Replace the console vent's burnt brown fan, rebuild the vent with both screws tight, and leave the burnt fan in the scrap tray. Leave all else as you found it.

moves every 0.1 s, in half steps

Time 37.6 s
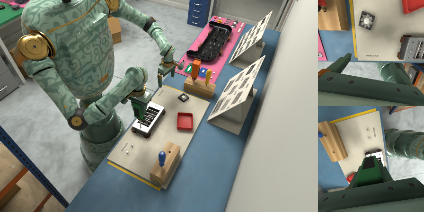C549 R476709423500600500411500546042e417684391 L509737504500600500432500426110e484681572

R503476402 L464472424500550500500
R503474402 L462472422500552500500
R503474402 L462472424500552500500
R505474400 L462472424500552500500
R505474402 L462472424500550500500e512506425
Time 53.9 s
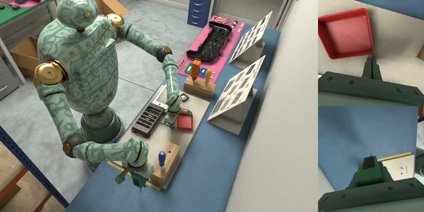C549 R480722346500600500411500546042e417696368 L518762440500600500454500411002e506689509

hold
hold
L500498502
hold
L500494502
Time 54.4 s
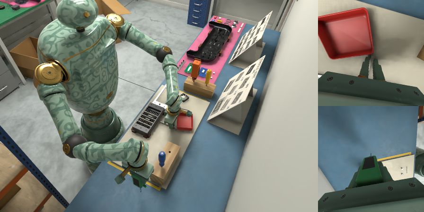C549 R480722346500600500411500546042e417696368 L518763440500600500454500411012e506689509

L500490500
L498486500
L496480502
L488460509
L477442515
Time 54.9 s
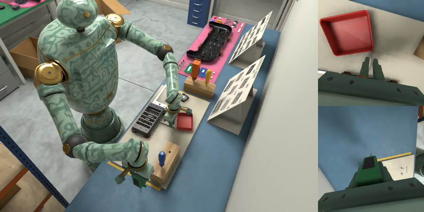C549 R480722346500600500411500546042e417696368 L516757441500600500454500411012e507687511

L457452528
L438474539
L428490544
L428500544
L436512539
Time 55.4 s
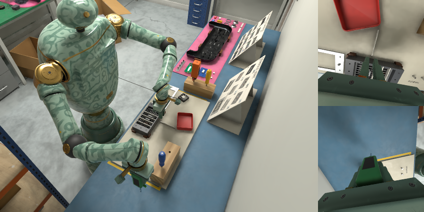C549 R480722346500600500411500546042e417696368 L501750450501600500454500411012e512682521

L448520533
L471524520e497522510
L490520507
L498516502
L498510500
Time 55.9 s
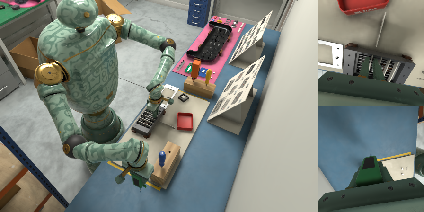C549 R480722346500600500411500546042e417696368 L494756454500600500454500411012e511686523

hold
hold
L500498502500500500488
hold
hold
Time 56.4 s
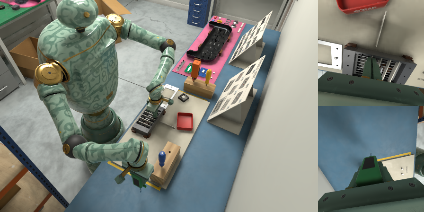C549 R480722346500600500411500547042e417696368 L494756454500600500454500411002e511687523

hold
hold
hold
L500494500
L500488500
L498478502
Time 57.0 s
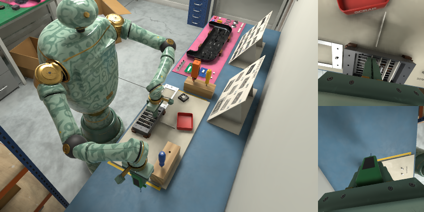C549 R480722346500600500411500546042e417696368 L494755454500600500454500411002e511686523

L500472498
L517470483
L534474466
L546484456
L549492449
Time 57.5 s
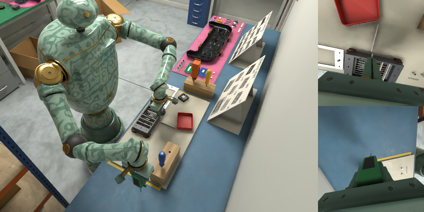C549 R480722346500600500411500546042e417696368 L501749448500600501454500411002e511682518

L551498447
L551502449
L544512456
L536524464
L521536479
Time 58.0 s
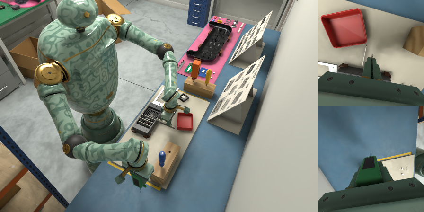C549 R480722346500600500411500546042e417696368 L514752435499600501454500411002e506684506

L508544492
L500540500
L498532502
L498520502
L498514502
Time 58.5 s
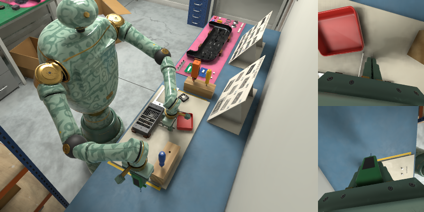C549 R480722346500600500411500546042e417696368 L515761434500600500454500411002e503689504

L498508500
L498504500
hold
hold
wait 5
L498498502500498500510
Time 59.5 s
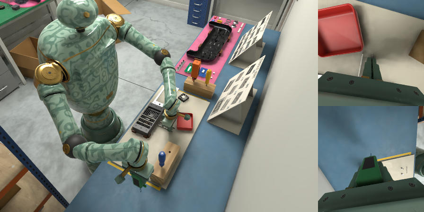C549 R480722346500600500411500546042e417696368 L514763434500600500454500411002e503690504

hold
L500498500
L500498500
L498496500
L498494502
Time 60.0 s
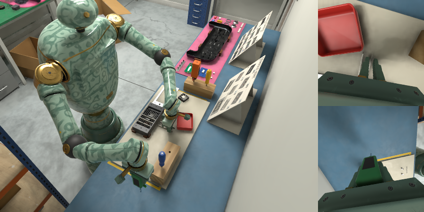C549 R480722346500600500411500546042e417696368 L514762434500600500455500411012e503690504

L500490502
L500484500
L494470504
L483448511
L465444522
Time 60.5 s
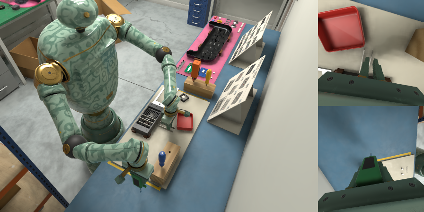C549 R480722346500600500411500546042e417696368 L513755435500600500455500411012e506686506

L446462535
L432482544
L426496548
L432506544
L442518537
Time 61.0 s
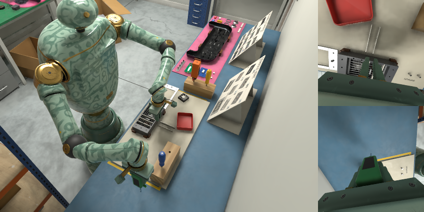C549 R480722346500600500411500546042e417696368 L496750445501600500455500411012e510683516

L459524526
L481522511
L494518502500502500500
L498512500
L498506502500500500500
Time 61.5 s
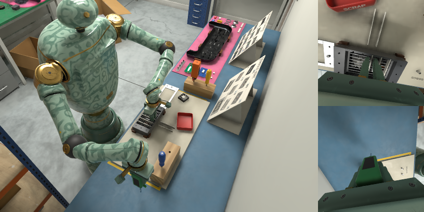C549 R480722346500600500411500546042e417696368 L491756448500600500454500411012e510687517

hold
hold
L500500500500500500488
hold
hold
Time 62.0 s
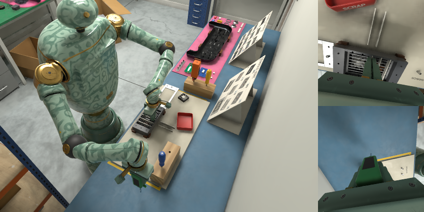C549 R480722346500600500411500546042e417696368 L491756448500600500454500411002e510687517

hold
hold
hold
L498494502
L498486502
L498478502
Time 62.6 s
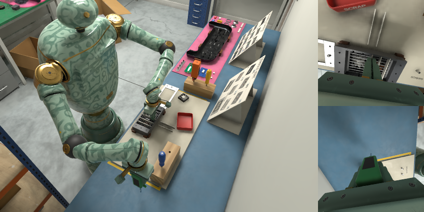C549 R480722346500600500411500546042e417696368 L491755449500600500454500411002e510686517

L502472498
L519470483
L534474466
L546482454
L549492449
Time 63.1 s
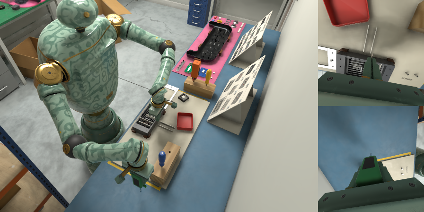C549 R480722346500600500411500546042e417696368 L499749441500600501454501411002e510682512

L551498449
L551502451
L546512456
L536524462
L521538477
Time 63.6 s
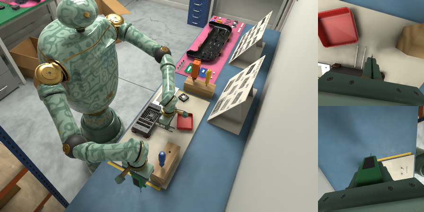C549 R480722346500600500411500546042e417696368 L511752429500600501454501411002e504684500

L508546492
L500540502
L498530502
L500520500
L498512500
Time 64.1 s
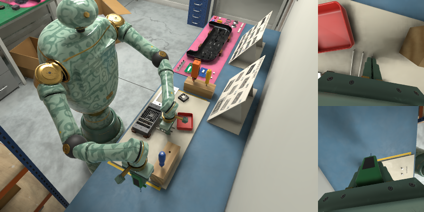C549 R480722346500600500411500546042e417696368 L511761428500600500454500411002e500689498

L500508502
L500504502
hold
L498500500
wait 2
L498498502500500500510
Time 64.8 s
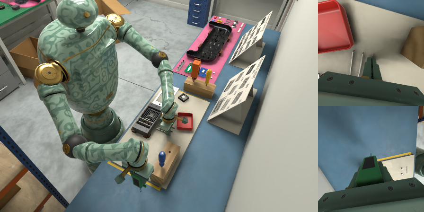C549 R480722346500600500411500546042e417696368 L511762428501600500454500411002e500690498

hold
hold
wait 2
L500496500
L500492500
L500486500
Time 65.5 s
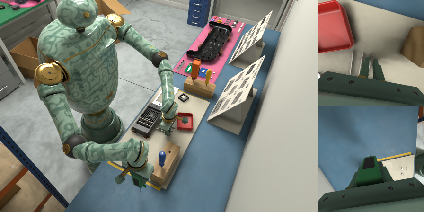C549 R480722346500600500411500546042e417696368 L511761428501600500454500411012e500689498

L498480502
L488460509
L475442517
L455450528
L438474539
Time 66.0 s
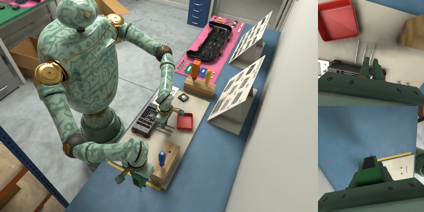C549 R480722346500600500411500546042e417696368 L505751433501600500454500411012e505684503

L428490546
L426500546
L436512539
L450522533
L471524520
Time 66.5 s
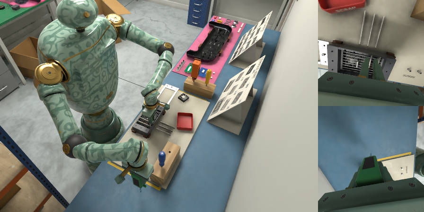C549 R480722346500600500411500546042e417696368 L488753443501600500454500411012e508685511

L488520507
L496514500
L500510500
hold
hold
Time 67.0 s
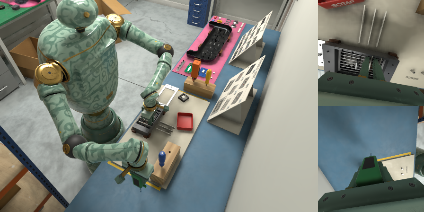C549 R480722346500600500411500546042e417696368 L488756443501600500454500411012e507687511

L498498502500500500488
hold
hold
hold
hold
hold
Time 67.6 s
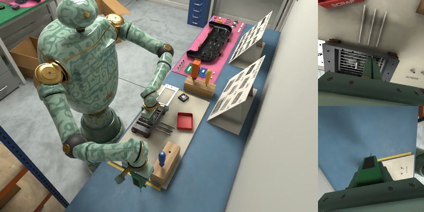C549 R480722346500600500411500546042e417696368 L488756443500600500454500411002e507687511

L500494502
L500488502
L500478502
L502472498
L517470483
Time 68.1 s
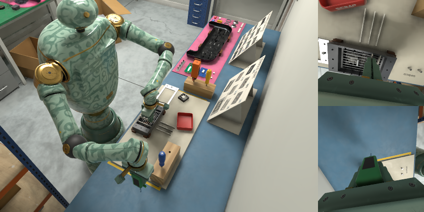C549 R480722346500600500411500546042e417696368 L489751442500600500454500411002e508684511

L534472464
L546482454
L549494449
L549498449
L549502451
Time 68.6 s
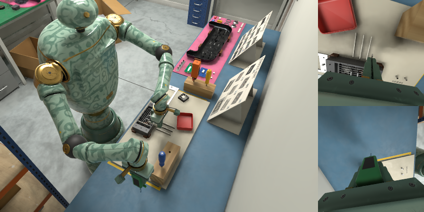C549 R480722346500600500411500546042e417696368 L502749429500600501454501411002e505682502

L546512456
L538524462
L521538477
L506546492
L500540500
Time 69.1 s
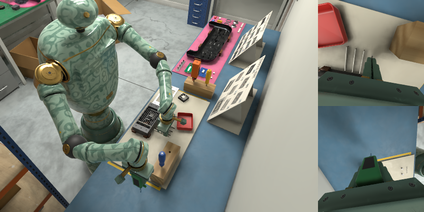C549 R480722346500600500411500546042e417696368 L508758423500600501454501411002e497686492

L498530502
L500520502
L500514502
L498508500
L498504500
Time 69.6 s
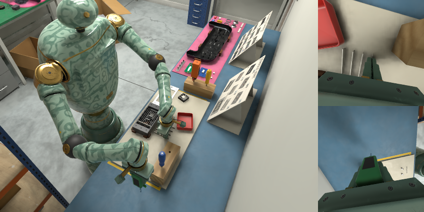C549 R480722346500600500411500546042e417696368 L508762423501600500454501411002e496690492

hold
hold
L500500502500500500510
hold
hold
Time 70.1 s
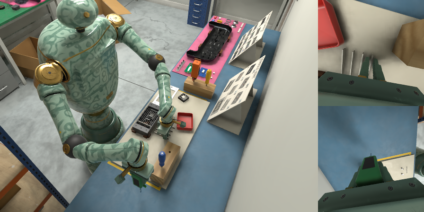C549 R480722346500600500411500546042e417696368 L509763423501600500454501411012e496690492

L498494500
L498490500
L500486502
L498480502
L488458509
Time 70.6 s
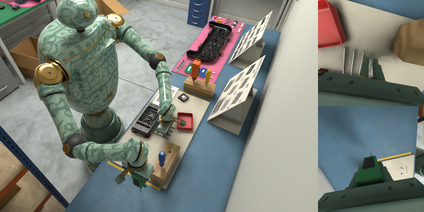C549 R480722346500600500411500546042e417696368 L508759423501600500454501411012e497688492

L477442515
L455452528
L436474539
L428490546
L428500546
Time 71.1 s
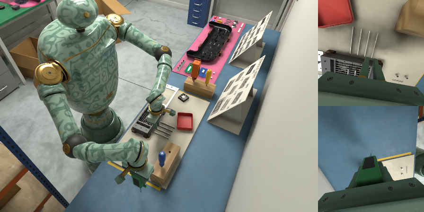C549 R480722346500600500411500546042e417696368 L494750432501600500454500411012e504684502

L436512541
L448522533
L469524520
L490520507
L498514502
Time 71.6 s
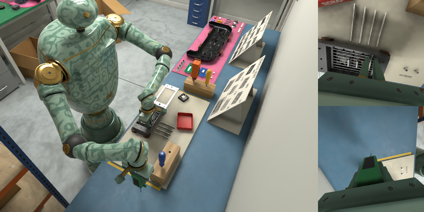C549 R480722346500600500411500546042e417696368 L485755437501600500454500411012e505687505

L498510500
hold
hold
L500498502500500500488
hold
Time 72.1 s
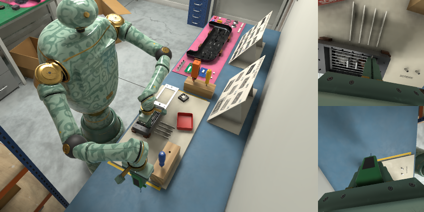C549 R480722346500600500411500546042e417696368 L485756437500600500454501411002e505687505

hold
hold
L498494502
L498486502
L500478500
L502472498
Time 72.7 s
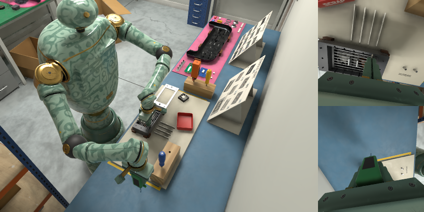C549 R480722346500600500411500546042e417696368 L485753437500600500454501411002e505686505

L517470483
L534472466
L546484454
L551494449
L551498449
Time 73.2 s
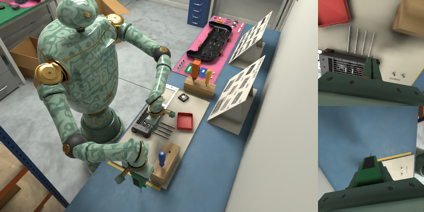C549 R480722346500600500411500546042e417696368 L496749426500600501454501411002e503683498

L549502451
L546512454
L538524460
L521536479
L508546494
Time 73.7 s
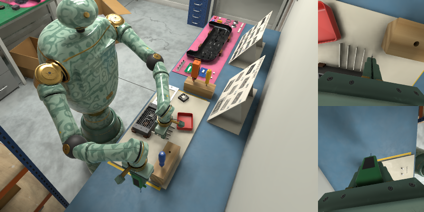C549 R480722346500600500411500546042e417696368 L506755417500600501454501411002e493685487

L500540500498500498500
L498530502
L500520502
L500514502
L500508500
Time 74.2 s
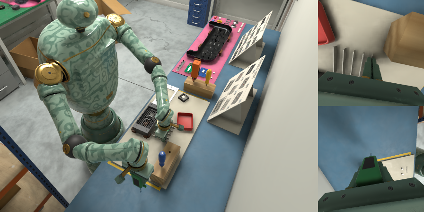C549 R480722346500600500411500546042e417696368 L506762417500600500454501411002e491689486

L498504500
hold
hold
L498500502500500500510
hold
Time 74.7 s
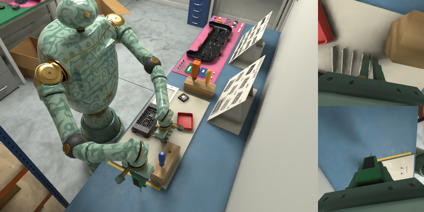C549 R480722346500600500411500546042e417696368 L505762417500600500454501411012e490689485

hold
L500498500
hold
L498494500
L498490502
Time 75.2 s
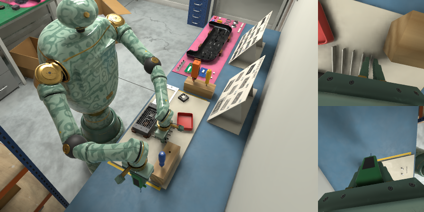C549 R480722346500600500411500546042e417696368 L505762417500600500454501411012e490689485

L500486502
L498480502
L495458510
L487440525500500500532
L471452550
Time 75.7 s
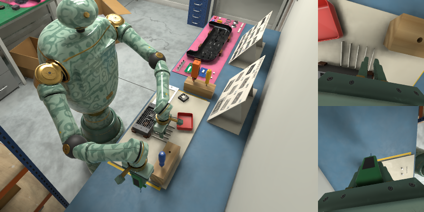C549 R480722346500600500411500546042e417696368 L503752420501600500454500411032e496686490

L458474572
L452488585
L451496587
L449502587
L450504583
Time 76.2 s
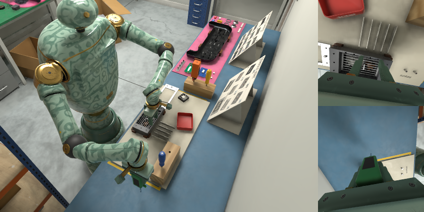C549 R480722346500600500411500546042e417696368 L490750442501600499454500411044e508684510

L458512570
L467522554
L482528531
L493528512
L498522502
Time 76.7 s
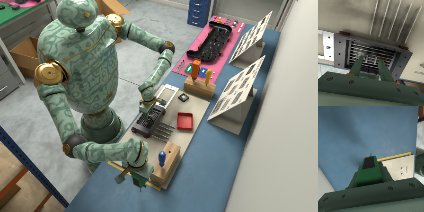C549 R480722346500600500411500546042e417696368 L485756452500600500454500411044e510688519

L500514500
hold
L498502502
L498500502500500500460
L498500502500500500460
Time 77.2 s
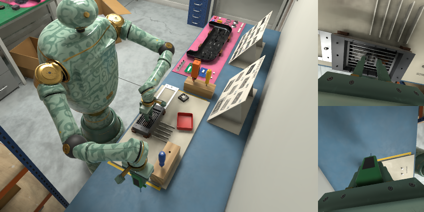C549 R480722346500600500411500546042e417696368 L485758452500600500454500411029e509689518

L500498500500500500467
hold
hold
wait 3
L498492502
L498484502
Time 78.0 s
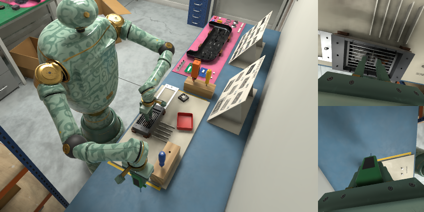C549 R480722346500600500411500546042e417696368 L485757452500600500454500411029e509688518

L498472502
L502464504
L513466525
L527474553
L536484574
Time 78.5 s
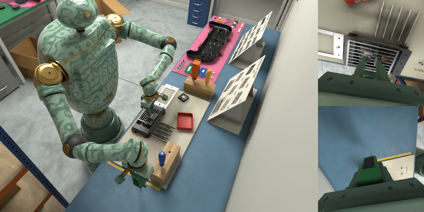C549 R480722346500600500411500546042e417696368 L488749457500600500454500411029e512683525

L541494584
L543498586
L543500586
L545500588
L545500588
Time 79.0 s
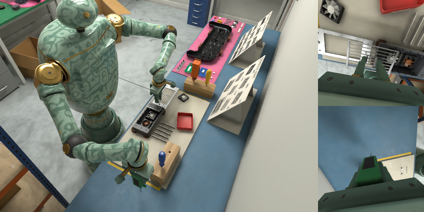C549 R480722346500600500411500546042e417696368 L499749481500600500454500411029e513680551

L545500588
L541504584
L534514568
L525526551
L513538527
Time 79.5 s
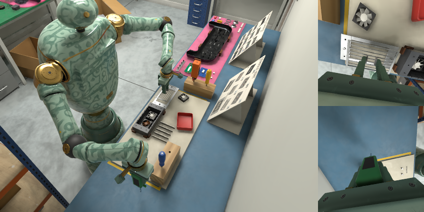C549 R480722346500600500411500546042e417696368 L509752500500600500454500411029e507679570

L505544510
L500536500
L498524500
L498516500
L498510500
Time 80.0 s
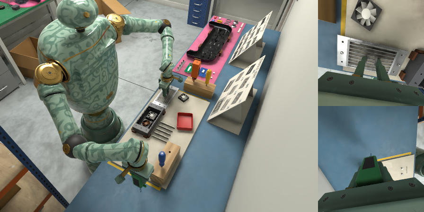C549 R480722346500600500411500546042e417696368 L510760502500600500454500411029e506683570

hold
L500500500
hold
hold
L498500502500500500511
hold
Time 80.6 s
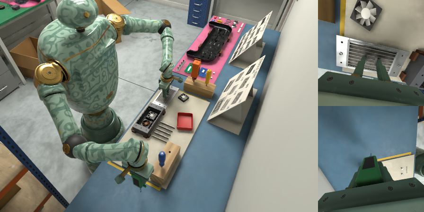C549 R480722346500600500411500546042e417696368 L510761502500600500454500411040e506683570

hold
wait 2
L500496500
L500492500
L500486500
L498478498500504500500
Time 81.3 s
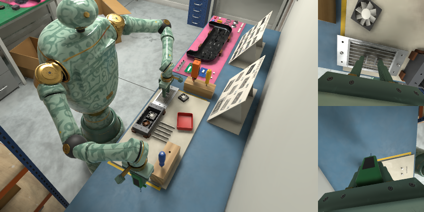C549 R480722346500600500411500546042e417696368 L510760501500600500454500411040e506683570

L489464483500522500500
L478456465500540500516
L469468444500550500500
L462484426500552500500
L458496420500552500500
